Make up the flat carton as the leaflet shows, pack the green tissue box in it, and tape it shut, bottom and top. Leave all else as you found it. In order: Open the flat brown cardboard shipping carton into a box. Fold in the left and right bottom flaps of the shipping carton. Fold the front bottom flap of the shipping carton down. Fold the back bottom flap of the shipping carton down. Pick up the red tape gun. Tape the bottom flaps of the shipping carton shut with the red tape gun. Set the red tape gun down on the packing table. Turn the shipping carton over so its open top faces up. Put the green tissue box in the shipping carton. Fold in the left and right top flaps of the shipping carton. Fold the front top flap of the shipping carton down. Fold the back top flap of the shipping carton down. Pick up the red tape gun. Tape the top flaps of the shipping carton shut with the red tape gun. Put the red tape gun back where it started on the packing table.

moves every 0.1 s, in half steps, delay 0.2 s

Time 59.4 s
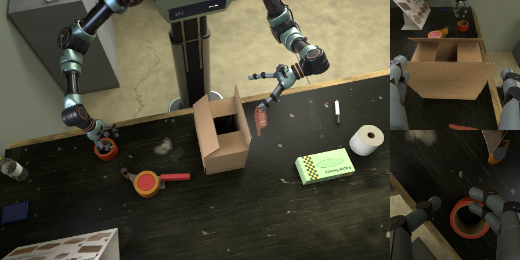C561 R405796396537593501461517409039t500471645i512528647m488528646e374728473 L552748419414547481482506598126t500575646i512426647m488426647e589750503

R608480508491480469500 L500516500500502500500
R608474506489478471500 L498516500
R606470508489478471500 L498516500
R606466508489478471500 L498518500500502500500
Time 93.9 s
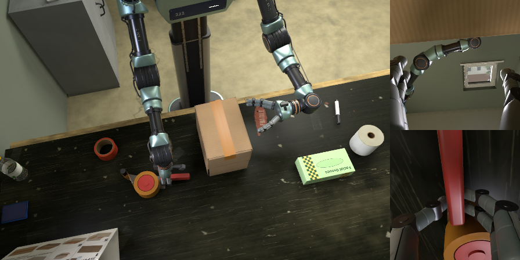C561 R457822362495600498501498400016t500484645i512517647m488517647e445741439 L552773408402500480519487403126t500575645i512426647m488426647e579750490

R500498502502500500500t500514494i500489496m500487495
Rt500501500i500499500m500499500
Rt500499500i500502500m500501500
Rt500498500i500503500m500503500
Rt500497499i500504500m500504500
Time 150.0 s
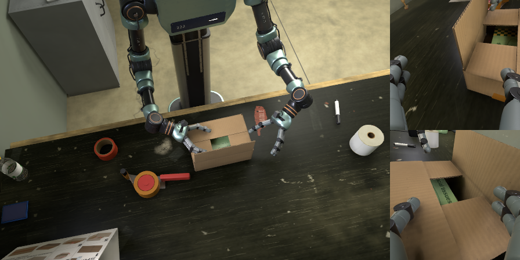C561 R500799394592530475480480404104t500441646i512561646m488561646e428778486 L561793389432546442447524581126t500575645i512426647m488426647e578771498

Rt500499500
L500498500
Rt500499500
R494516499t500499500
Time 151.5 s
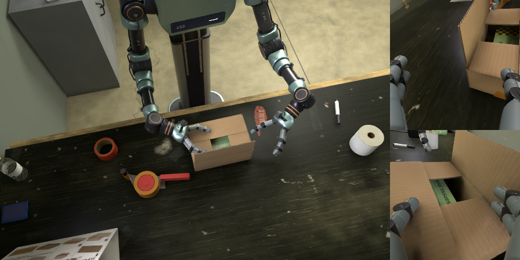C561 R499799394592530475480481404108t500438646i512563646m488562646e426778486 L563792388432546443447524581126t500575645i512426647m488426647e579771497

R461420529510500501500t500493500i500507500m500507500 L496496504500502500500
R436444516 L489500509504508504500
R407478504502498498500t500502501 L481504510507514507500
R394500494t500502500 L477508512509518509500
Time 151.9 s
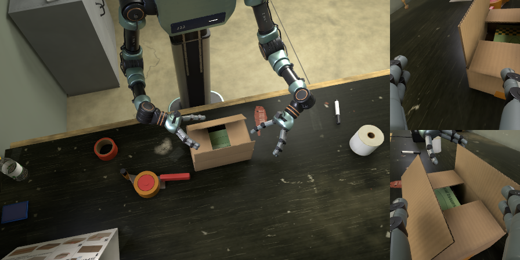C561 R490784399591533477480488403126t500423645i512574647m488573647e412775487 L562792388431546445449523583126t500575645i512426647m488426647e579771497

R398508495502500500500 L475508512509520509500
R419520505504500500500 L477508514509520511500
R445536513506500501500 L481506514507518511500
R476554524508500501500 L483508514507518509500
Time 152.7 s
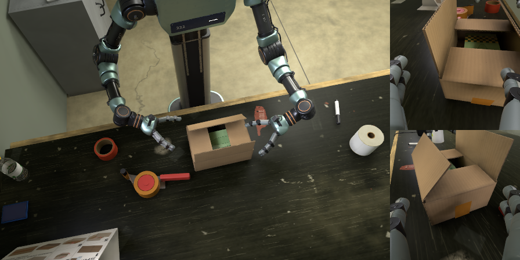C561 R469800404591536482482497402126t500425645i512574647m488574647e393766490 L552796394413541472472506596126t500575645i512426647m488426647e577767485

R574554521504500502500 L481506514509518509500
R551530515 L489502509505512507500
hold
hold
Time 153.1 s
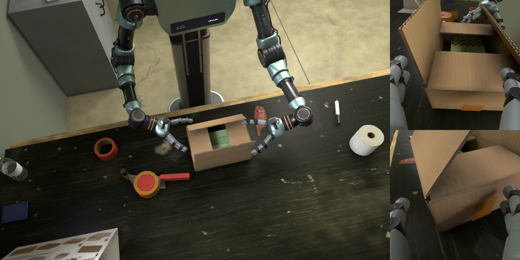C561 R482811408591537484482500402126t500425645i512574647m488574647e409774494 L548798396408536485483499599126t500575645i512426647m488426647e575764479

R498498502
hold
L500500502
hold
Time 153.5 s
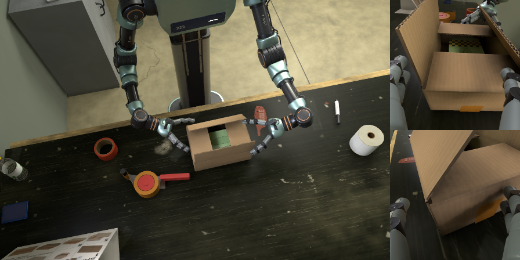C561 R482812409591538484482500402126t500425645i512574647m488574647e409774494 L548798396408537485483499599126t500575645i512426647m488426647e575764479

R500500500 L502500504
hold
hold
hold
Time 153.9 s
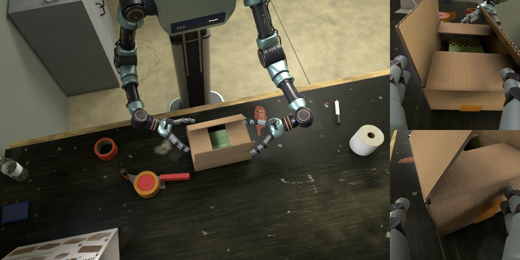C561 R482812408591538484482500402126t500425645i512574647m488574647e410774494 L548798397408536485483499599126t500575645i512426647m488426647e575764480

R494498479500496500500 L494500524500492500500
R488498457500492500500 L490500547500486500500
R483496446 L494500562500486500500
R480498450 L504496563500488500500
R480498450 L508496563500488500500
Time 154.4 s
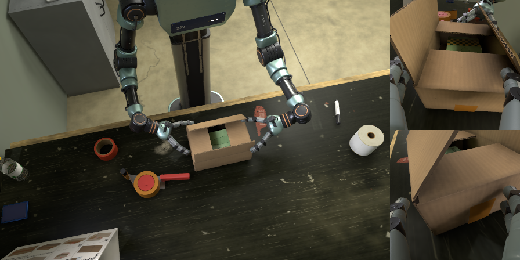C561 R480812402592538487486501401126t500425645i512574647m488574647e410774485 L547798402409537479477499597126t500575645i512426646m488426647e575770492

R483498448498504500500 L504498565500488502500
R485498448 L500498564500488502500i500501501
R487498449500504500500t500502501 L496498564498490502500
R493498447500506500500 L490498563498490500500i500502501
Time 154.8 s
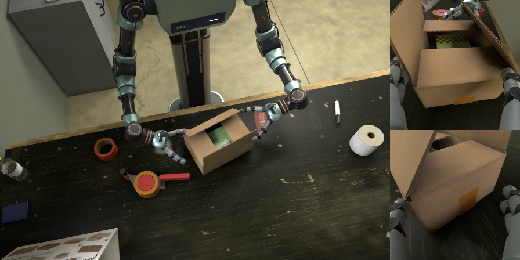C561 R476812391592537486485500401126t500424645i512574647m488574647e411773475 L549798415412537471468498595126t500575645i512425646m488426646e578774511

R499498446 L486500563500490500500
R505498446500504502500 L482500561500488502500i500503501
R509498447500506502500 L479500558500488502500
R515498449 L473498558500490500500
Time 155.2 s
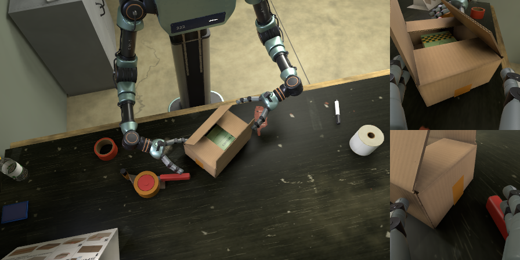C561 R475812380591537484482500402126t500425645i512574647m488574647e415771465 L547798428415537464460499592126t500575645i512425647m488426646e580773530

R520498452500504500500 L471498556500490500500
R524498452500504500500 L465498553500490500500
R528498454500506500500 L461500551500490502500
R532498457 L457498548500490502500
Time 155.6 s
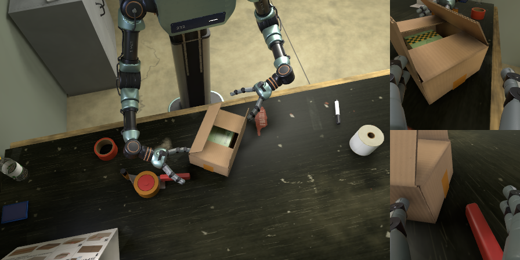C561 R478812369591537481479501402126t500425646i512574647m488574647e421768455 L541798439418537457453499588126t500575645i512426647m488426646e578770545

R538498461500506502500 L456498546500488500500
R541498466500506502500 L452498542500488500500
R537494471 L457498534498492500500i500501500
R503480494498498500500 L491490513498500500500
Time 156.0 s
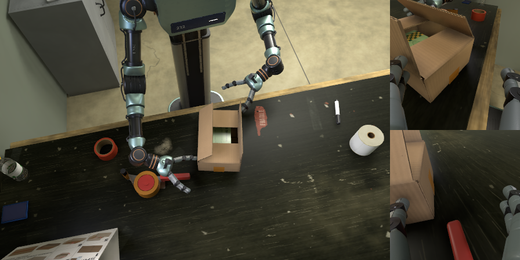C561 R485812359590538478476501403126t500425646i512574647m488574647e429765447 L532798449422537450445499584126t500575645i512426647m488426646e569767559

R470464521498490502500 L527480490500508498500
R469458557496482502500 L547478472500514496500
R488452583496474502500t500499500 L546478460498516496500i500499500
R501452599496470502500 L539480449499520494500
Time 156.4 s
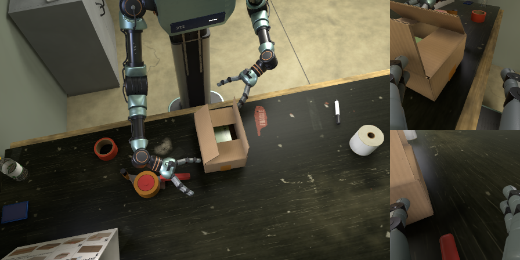C561 R484807360590538481480499402126t500426646i512574647m488574647e425766449 L532796450422538451446500584126t500575645i512427647m488426646e575766557

R503450599496470502500 L533480443499524494500
R505454599496470500500 L530482436499524494500
R505452601496468500500 L530482434499524494500
R509454597496470500500 L530482436499524492500
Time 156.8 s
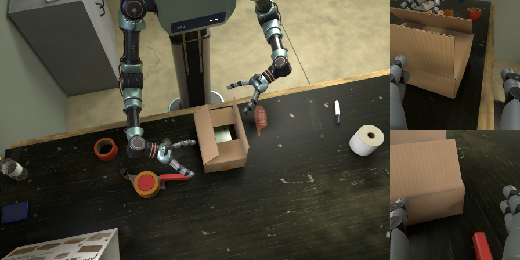C561 R485797380592540498500496400126t500424646i512574647m488574647e419771461 L541792439416540463460502592126t500575645i512426647m488426646e581771537

R517456596496474500500 L530480436499526492500
R538464592498484500500 L530480436499526492500
R553470583500490500500 L527482440497524494500
R538482550 L517488463498514496500
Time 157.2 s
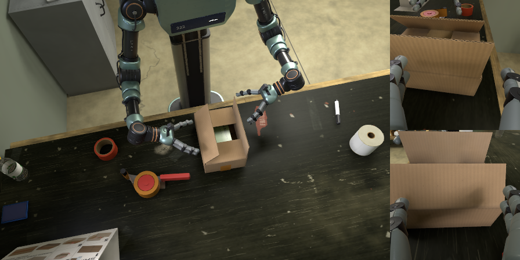C561 R488788400590541514518493402126t500424646i512574647m488574647e418774471 L547788425413544478478505597126t500575645i512426647m488426646e581773512

R514492519
hold
hold
hold
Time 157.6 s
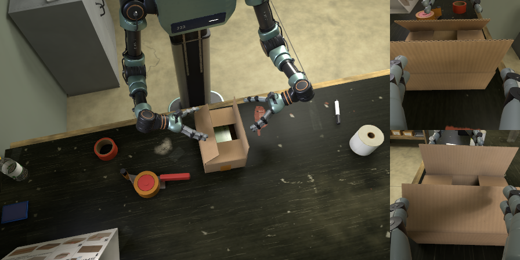C561 R495786408590541516521493402126t500424646i512574647m488574647e422776475 L550787419412546486487506599126t500575645i512426647m488426646e581772504

hold
hold
hold
L498496502
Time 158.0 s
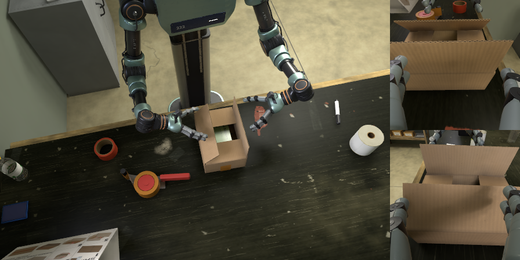C561 R495786408590541517521493402126t500424646i512574647m488574647e422776474 L550787419412546485486506599126t500575645i512426647m488426646e581772504

hold
hold
hold
R516508505500502498500 L496498502
R531518509501502494500 L492498501
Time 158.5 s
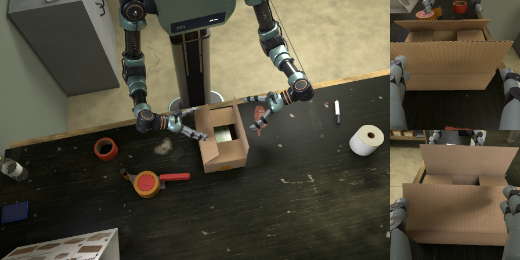C561 R495786408590540517521493403126t500424646i512574647m488574647e422776474 L550786419413546485486506599126t500575645i512426647m488426646e581772504

R537524511501500492500 L490500501
R535528509501500492500 L490500499
R526534506501500490500 L490498499
R516542505501500488500 L490498499
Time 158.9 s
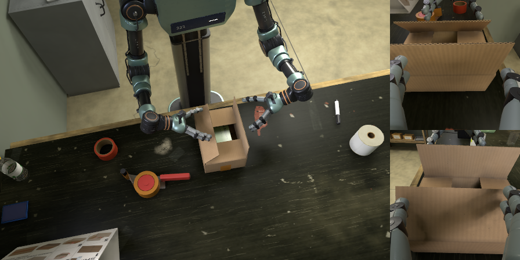C561 R501790410592537516520493402126t500424646i512574647m488574647e429777477 L548787419413546485486506599126t500575645i512426647m488426646e579772503

R508546503503500488500t500501500 L490498499
R502544502501502490500 L490498499
R498540502501502494500 L490498499
R498536502498500498500t500501500 L488498499
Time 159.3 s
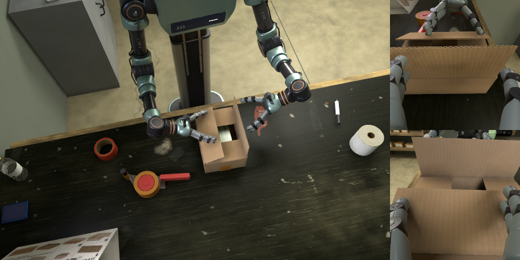C561 R504798410594528517520493402126t500424646i512574647m488574647e431778478 L546786418412546485486506599126t500575645i512426647m488426646e578773503

R498524500 L474496498500502502500
R496518502498500502500 L460496494499502506500
L453500492499500508500
Rt500501500 L451506490497500510500
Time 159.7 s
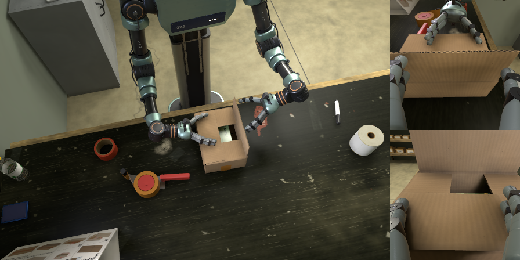C561 R505802410595525517519493402126t500424645i512574647m488574646e432777477 L542786418412545486487506599126t500575645i512426647m488426646e574774502

L453512490497500510500
R496516502 L455520492497502510500
Rt500502501 L461530492497502512500
L466538495497500514500
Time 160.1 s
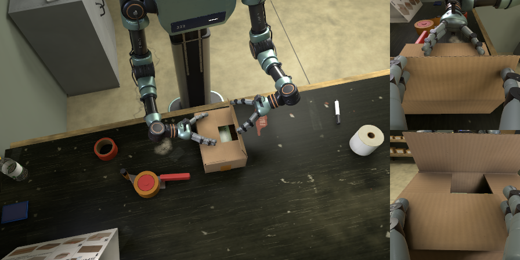C561 R505802410595525517519493402126t500424645i512574647m488574646e432777477 L533788416409539484486506599126t500576645i512426647m488426646e566775501

L478548496499500514500
L490554499499500512500
L500550500499500508500t500499501
Rt500502501m500499501 L502542500499498506500m500502501
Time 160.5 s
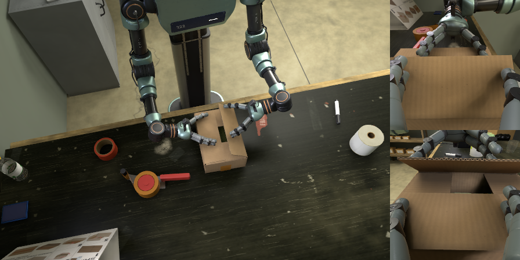C561 R505802410595525517519493402126t500425645i512574647m488575646e432777477 L527795415406529484486507599126t500576645i512426647m488425646e563776501

L496528502500484504500t500499500
Rm500498501 L490512503502468502500t500498500
L484504503502460502500
L484504501502458500500
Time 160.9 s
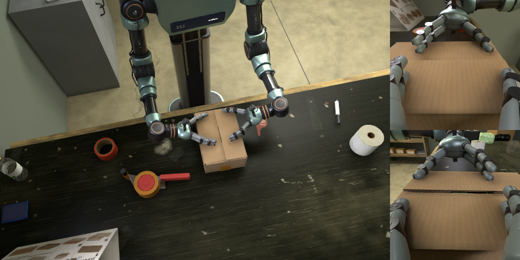C561 R505802410595524517519493402126t500424645i512574647m488574647e432778477 L526801415405524478479506598126t500576645i512426647m488426647e561777506

L490506497502458500500
Rt500502501m500498500 L494508495500458500500
L495508493500458498500
L495508493500460498500
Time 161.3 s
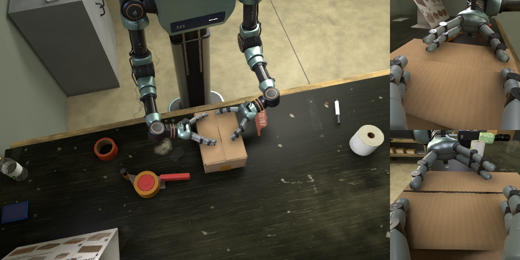C561 R505802410595524517519493402126t500425645i512574647m488575647e432777477 L524801414415523452452506588126t500575645i512426647m488427647e553779520

L498508496500472500500m500498499
L502508500m500497499
Lm500496499
Lt500500501
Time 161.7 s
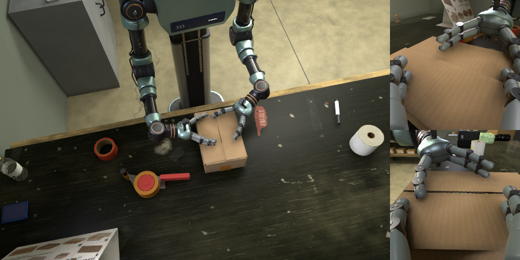C561 R505802410595524517519494402126t500425646i512574647m488575646e432777477 L523801412428522435435507575126t500575645i512426647m488429648e546779527

R494510499t500505500i500496500m500493501 Lm500495498
R480482496t500512500i500488500m500486501
R463448491i500488500 Lm500494497
R451430482495500508500t500510499i500489499m500488500 Lt500499500
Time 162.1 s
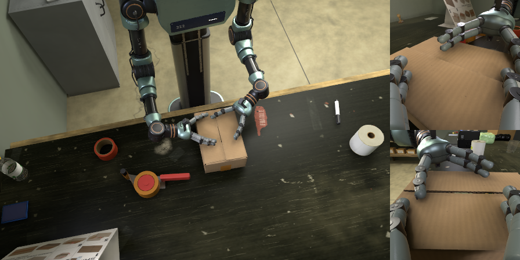C561 R504802410595525517519493402126t500427645i512572647m488573646e430778477 L523801413428522435434507575126t500575646i512426647m488429648e546779527

R452440476497500516500t500507500i500489500m500489500 Lm500493497
R465456467496500526500t500506500i500489500m500489500 Lm500493497
R478470458495500532500t500505500i500488500m500488500 Lt500499500m500493497
R482486452495502536500t500506500i500488500m500489500 Lm500493497
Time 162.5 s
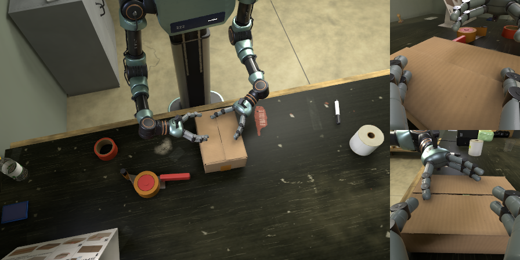C561 R494790406593534516520493402099t500440646i512556647m488556647e422775472 L523801412428522435434507575126t500575646i512426647m488428647e546779527

R480498450495502538500t500507500i500488500m500488500 Lm500492497
R478506452497502538500t500508500i500488500m500488500 Lm500492496
R476508452496504540500t500509500i500488500m500488500
R470512451496506540500t500509500i500488500m500488500
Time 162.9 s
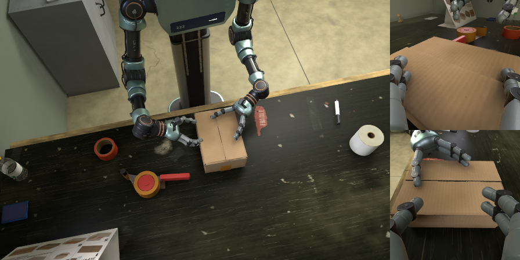C561 R489788396581557514520495402077t500448646i512542647m488542647e425772462 L523801412428522435434507575126t500575645i512426647m488426647e546779527

R468512451496506540500t500509500i500495500m500495500
R466514453497506538500t500509500i500495500m500495500
R462514452496506540500t500511500i500497500m500497500
R460516454497506538500i500499500m500499500
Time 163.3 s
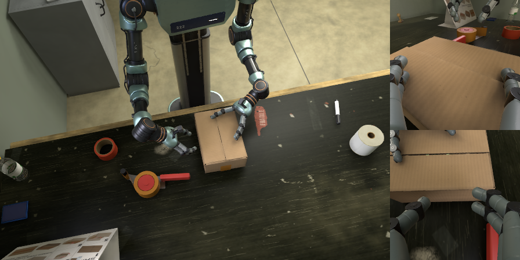C561 R482791385562578510517499402056t500458646i512531647m488531647e430768453 L523801412428523435434507575126t500575645i512426647m488425646e546778527

R458516454496508540500t500511498i500490498m500490498 Lm500495498
R456518456497510538500t500503500i500499500m500499500
R454518456497510538500t500507499i500495499m500495499
R453522460497510538500t500500501i500503501m500503501 Lm500496499
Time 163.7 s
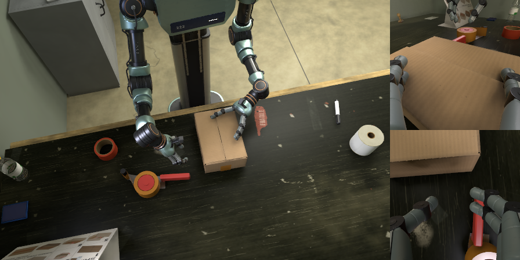C561 R473796375539592506512501401038t500470645i512525646m488525646e435764445 L523801412428523435434507575126t500575645i512426647m488425646e546778527

R453528460496510540500
R451540461496512540500 Lm500497499
R455546466495512536500
R472532479496506522500 Lm500497499
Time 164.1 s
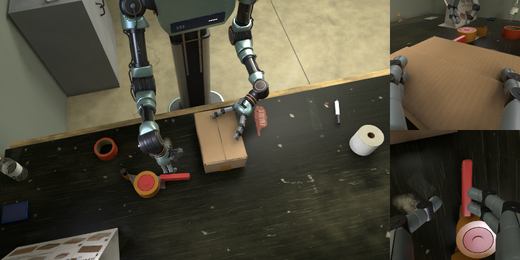C561 R462801366513599503504502400038t500471646i512527647m488527647e440760440 L523801412428523435434507575126t500575645i512426647m488425646e546778527

R491512493497502510500 Lm500497499
Lt500498501
hold
R500504500 Lm500498499
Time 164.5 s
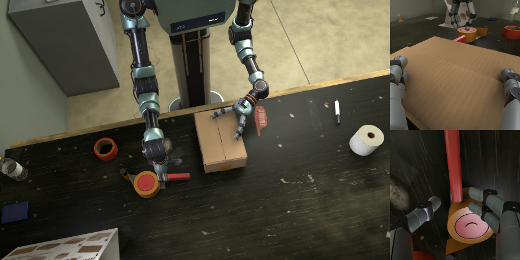C561 R456807363500600501500501400039t500471646i512527647m488527647e442759439 L523801412428523434434507575126t500575645i512426647m488425647e546778527

R502532498500498500500
R502560498500494500500
R504568500
R502560500 Lm500498499
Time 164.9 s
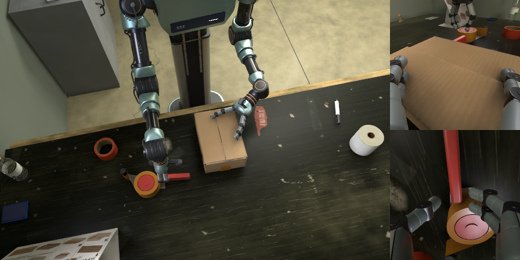C561 R457811362499600501501501400039t500471646i512527647m488527647e442759440 L523801412428522434434507575126t500575645i512426647m488425646e546778527

R500536500 Lm500499499
hold
hold
hold
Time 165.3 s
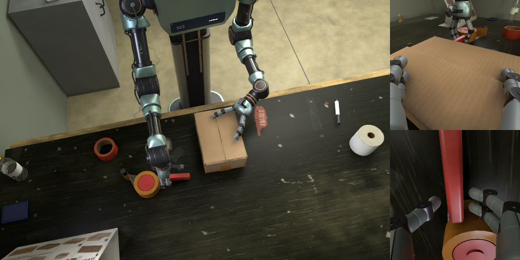C561 R457822362499600501503501400039t500471646i512527647m488527647e442759440 L523801412428522434434507575126t500575645i512426647m488425646e546778527

Rt500506500i500494500m500494500
hold
Rt500506500m500494500 Lm500499500
Rt500506500i500494500m500494500 Lt500497501
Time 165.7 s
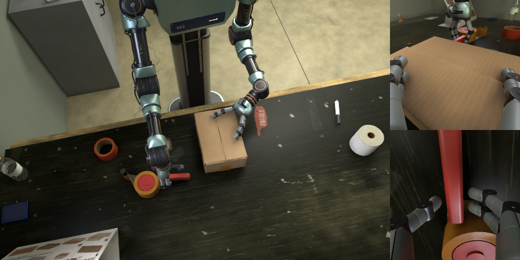C561 R457822362499600501503501400032t500475646i512524647m488524647e442760440 L523801412428522434434507575126t500575645i512426647m488425646e546778527

Rt500506500i500494500m500494500
Rt500506500i500494500m500494500
Rt500506500i500494500m500494500 Lm500499500
Rt500506498i500495498m500495498 Lm500500499
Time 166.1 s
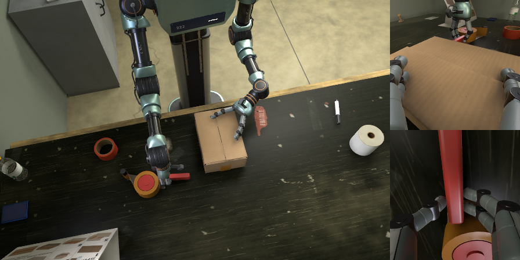C561 R457822362499600500502500400020t500481646i512518647m488518647e442760440 L523801412428522434434507575126t500575645i512426647m488425646e546778527

Rt500516493i500488495m500487495 Lm500501500
R502500502t500526486i500480491m500479490
R498484502501500490500t500528485i500478490m500477490
R494460501500500476500t500528485i500477490m500477490
R486440499501500466500
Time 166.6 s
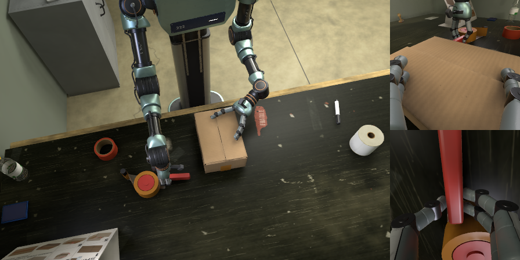C561 R457822362500600501503501400016t500483645i512516647m488517647e441760440 L523801412428522434434507575126t500575645i512426647m488426646e546778527

R482434500501500462500m500475489
R478432498502500460500t500526486i500476489
R478438500502500460500
R472438499500500460500
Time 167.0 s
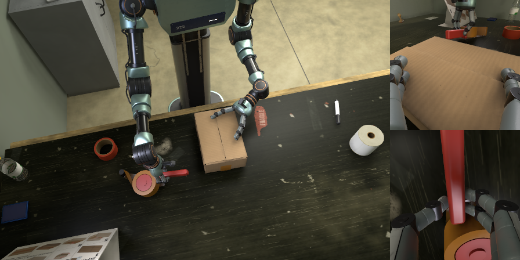C561 R454810362524597501503501400016t500485645i512517647m488517647e428759440 L523801412428522434434507575126t500575645i512426647m488426646e546778527

R468442499500500460500 Lm500500501
R464444499502500460500
R462448499501500462500
R462444501501500464500
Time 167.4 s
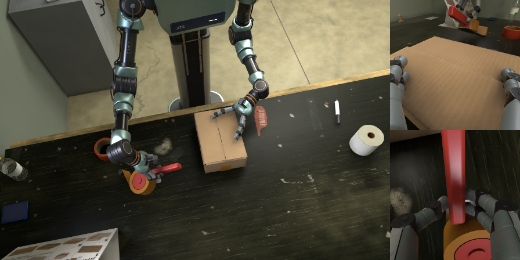C561 R449798362551586502503501400016t500485644i512517647m488517647e414755440 L523801412428523434434507575126t500575645i512426647m488425647e546778527

R460436500501500464500 Lt500497502m500501500
R464426499499500466500t500525487m500475488
R470418499499500470500 Lm500501500
R490418499499498472500
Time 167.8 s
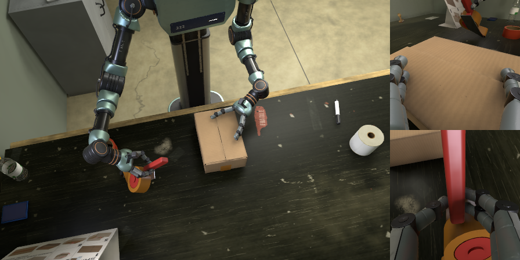C561 R441786362572569503503501400016t500485644i512517647m488517648e403749439 L523801412428523434434507575126t500575646i512426647m488426647e546778528

R510420499497494472500
R536430497493492469500 Lt500497501
R559446495491490469500
R577454495489488467500 Lm500502500
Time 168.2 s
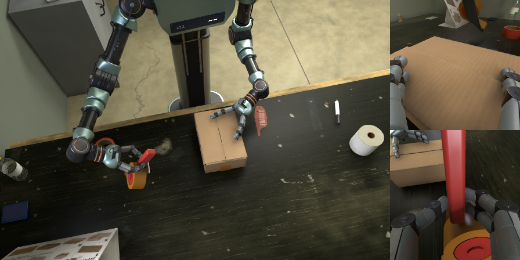C561 R440769361585552504506498400016t500485645i512517647m488517648e401746437 L523801412428523435434507575126t500575646i512426647m488425647e546778527

R585456496489488465500
R587460496489488465500 Lt500497501
R587460496489488465500
R589462496489490467500 Lt500497501
